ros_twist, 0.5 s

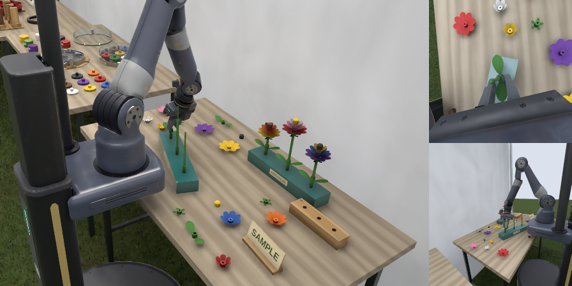R 354 200 105, -6 39 -92, 99 16 0, 23. Base. Camera -359 -1013 876, 52 69 -51, 82 -57 6

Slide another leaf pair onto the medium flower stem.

twist: {linear: {x: 0.071, y: -0.126, z: 0.030}, angular: {x: 0.00, y: 0.00, z: 0.00}}
gripper: {position: 0.023}
cmd_vel: {linear: {x: 0.000, y: 0.000}, angular: {z: 0.000}}
